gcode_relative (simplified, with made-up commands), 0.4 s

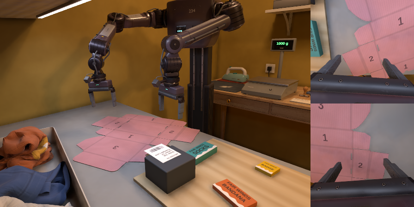R 602 -257 133, -2 7 -100, 25 -96 -7, 110. L 570 108 135, -3 -6 -100, -35 -94 7, 110. Base. Camera 1349 521 442, -81 -51 -29, -52 85 -4

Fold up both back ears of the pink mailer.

T1 G91 G1 X0.1 Y0.1 Z0.2
T2 G91 G1 X-0.1 Y-0.1 Z0.3
M100 (base) 20.6 -8.6 0.4
